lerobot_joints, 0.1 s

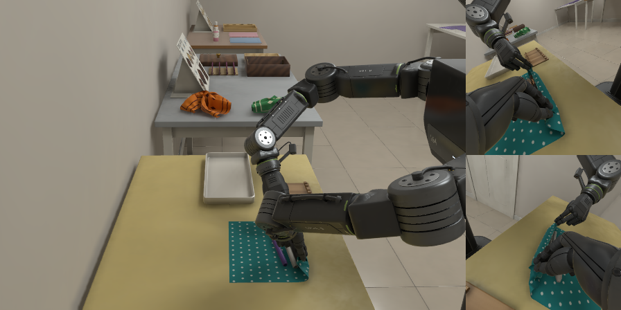R joints 83 36 -108 83 132 -58 -56, 457 -89 49, -35 -1 -94, -1 100 -1, 0, tips 14 32 106, 21 39 105, 7 40 107, -8 36 48, -19 35 43. L joints 82 37 -108 84 131 -57 -55, 455 91 49, -36 1 -93, -1 100 1, 0, tips 13 -31 106, 20 -40 105, 7 -40 107, -9 -36 48, -18 -35 44. Torso joints 690. Base. Camera 635 969 663, -3 -92 -39, -100 3 1
{"right_j1.pos": 82.5, "right_j2.pos": 35.9, "right_j3.pos": -107.8, "right_j4.pos": 83.4, "right_j5.pos": 131.7, "right_j6.pos": -57.8, "right_j7.pos": -56.3, "right_grip.pos": 0, "right_thumb_x.pos": 13.6, "right_thumb_y.pos": 31.9, "right_thumb_z.pos": 105.7, "right_index_x.pos": 21.0, "right_index_y.pos": 39.4, "right_index_z.pos": 104.7, "right_middle_x.pos": 6.6, "right_middle_y.pos": 39.7, "right_middle_z.pos": 106.6, "right_ring_x.pos": -8.4, "right_ring_y.pos": 35.5, "right_ring_z.pos": 48.0, "right_little_x.pos": -18.5, "right_little_y.pos": 35.0, "right_little_z.pos": 43.4, "left_j1.pos": 82.4, "left_j2.pos": 36.6, "left_j3.pos": -107.7, "left_j4.pos": 84.2, "left_j5.pos": 131.4, "left_j6.pos": -57.3, "left_j7.pos": -55.4, "left_grip.pos": 0, "left_thumb_x.pos": 13.1, "left_thumb_y.pos": -30.6, "left_thumb_z.pos": 105.8, "left_index_x.pos": 20.1, "left_index_y.pos": -39.5, "left_index_z.pos": 104.7, "left_middle_x.pos": 6.9, "left_middle_y.pos": -40.3, "left_middle_z.pos": 106.7, "left_ring_x.pos": -8.5, "left_ring_y.pos": -35.8, "left_ring_z.pos": 47.6, "left_little_x.pos": -18.3, "left_little_y.pos": -34.7, "left_little_z.pos": 43.7, "t1.pos": 690.0, "forward.pos": 0.0, "left.pos": 0.0, "turn_left.pos": 0.0}

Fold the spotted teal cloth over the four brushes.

{"right_j1.pos": 78.5, "right_j2.pos": 26.8, "right_j3.pos": -104.8, "right_j4.pos": 62.7, "right_j5.pos": 137.2, "right_j6.pos": -70.3, "right_j7.pos": -62.1, "right_grip.pos": 0, "right_thumb_x.pos": 13.6, "right_thumb_y.pos": 44.6, "right_thumb_z.pos": 101.6, "right_index_x.pos": 18.1, "right_index_y.pos": 33.7, "right_index_z.pos": 102.1, "right_middle_x.pos": 4.9, "right_middle_y.pos": 33.7, "right_middle_z.pos": 103.4, "right_ring_x.pos": -8.5, "right_ring_y.pos": 35.6, "right_ring_z.pos": 48.1, "right_little_x.pos": -17.7, "right_little_y.pos": 34.2, "right_little_z.pos": 42.9, "left_j1.pos": 78.5, "left_j2.pos": 27.9, "left_j3.pos": -104.7, "left_j4.pos": 64.1, "left_j5.pos": 137.0, "left_j6.pos": -69.3, "left_j7.pos": -60.8, "left_grip.pos": 0, "left_thumb_x.pos": 13.1, "left_thumb_y.pos": -43.9, "left_thumb_z.pos": 101.6, "left_index_x.pos": 18.8, "left_index_y.pos": -36.0, "left_index_z.pos": 103.7, "left_middle_x.pos": 4.9, "left_middle_y.pos": -33.3, "left_middle_z.pos": 102.9, "left_ring_x.pos": -9.0, "left_ring_y.pos": -35.3, "left_ring_z.pos": 47.1, "left_little_x.pos": -18.1, "left_little_y.pos": -34.7, "left_little_z.pos": 43.9, "t1.pos": 690.0, "forward.pos": 0.0, "left.pos": 0.1, "turn_left.pos": 0.0}
